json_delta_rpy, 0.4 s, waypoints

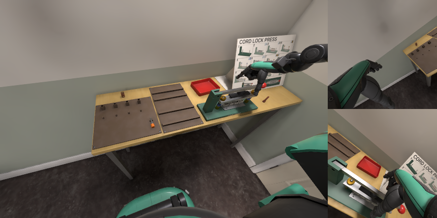R 435 -534 152, 3 0 -100, 100 0 3, 71, tips 15 -12 123, 17 105 124, 6 43 77, -10 40 66, -21 39 60. L 351 349 370, 0 0 -100, -100 0 0, 96, tips 15 12 123, 21 -106 124, 4 -106 125, -13 -107 122, -28 -104 102. Base. Head -18 42. Camera 144 -26 480, 60 -23 -77, -31 -95 5

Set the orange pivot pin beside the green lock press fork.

{"right": {"position": {"x": -0.2, "y": 5.4, "z": 18.5}, "rotation": {"roll": 0.0, "pitch": 0.0, "yaw": 1.5}, "grip": 0.52, "thumb": {"thumb_x": 0.0, "thumb_y": 16.0, "thumb_z": 1.2}, "index": {"index_x": -1.4, "index_y": -12.7, "index_z": 1.4}, "middle": {"middle_x": 0.5, "middle_y": 0.8, "middle_z": -3.3}, "ring": {"ring_x": -0.1, "ring_y": -0.1, "ring_z": -0.1}, "little": {"little_x": 0.3, "little_y": 0.0, "little_z": 0.1}}, "left": {"position": {"x": -0.1, "y": 0.1, "z": 0.0}}, "base": {"forward": 0.1, "left": -0.1, "turn_left": 0.0}}
